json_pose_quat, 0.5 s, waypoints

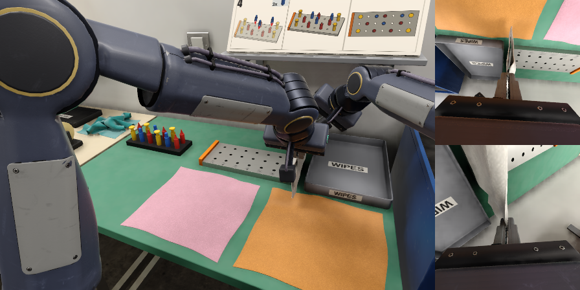R 720 18 131, 57 49 -66, 0 80 59, 2. L 537 24 132, 65 0 -76, 0 100 0, 3. Base. Camera 12 -51 451, 77 40 -49, 43 -90 -7
{"right": {"position": [0.720, 0.018, 0.131], "rotation": [0.284, 0.093, 0.906, 0.299], "gripper": 0.002}, "left": {"position": [0.537, 0.024, 0.132], "rotation": [0.349, -0.002, 0.937, 0.000], "gripper": 0.003}, "base": [0.000, 0.000, 0.000]}

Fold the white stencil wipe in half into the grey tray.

{"right": {"position": [0.732, 0.010, 0.119], "rotation": [0.285, 0.093, 0.906, 0.300], "gripper": 0.000}, "left": {"position": [0.549, 0.015, 0.121], "rotation": [0.349, -0.001, 0.937, 0.000], "gripper": 0.000}}
